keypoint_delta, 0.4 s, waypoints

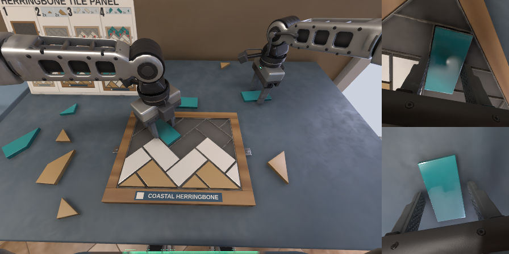R 239 387 448, 0 100 0, -10 0 99, 64. L -80 369 278, 1 100 1, 72 -1 69, 48. Base. Head 0 53. Camera 405, 0 80 61, 100 0 0

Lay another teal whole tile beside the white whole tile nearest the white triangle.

R500498500497500527503500473 L500498500510500509490500491 B500500500
